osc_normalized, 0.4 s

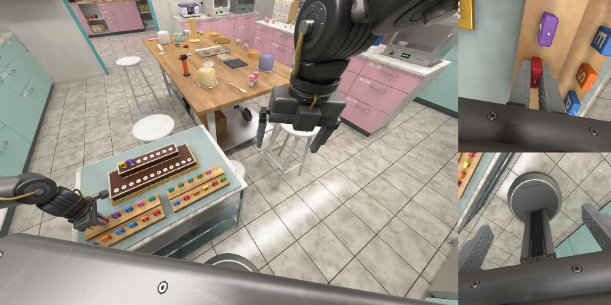R 377 -86 499, 0 0 -100, 0 -100 0, 110. L 245 563 75, 0 0 -100, -79 -62 0, 11. Camera 126 11 749, 64 9 -77, 13 -99 0

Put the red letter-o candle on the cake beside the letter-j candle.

[0.000, 0.000, 0.000, 0.000, 0.000, 0.000, -1.00, 0.001, 0.002, 0.156, 0.000, 0.000, 0.000, 1.00]
